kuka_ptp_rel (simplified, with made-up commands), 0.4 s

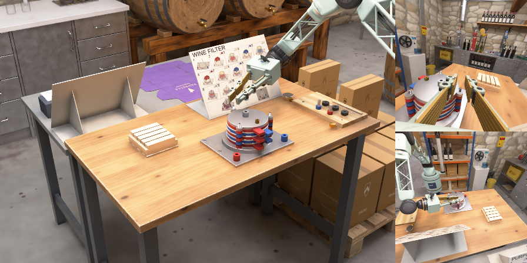R joints 1 53 85 68 90 39, 832 306 145, -27 93 -25, 96 28 0, 25. Torso joints 40. Camera -432 1355 899, 72 -49 -48, -57 -82 -2

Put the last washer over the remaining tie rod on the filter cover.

PTP_REL {A1 2.38, A2 -4.45, A3 2.98, A4 -8.26, A5 -3.81, A6 -7.71}
GRIP(28.3)
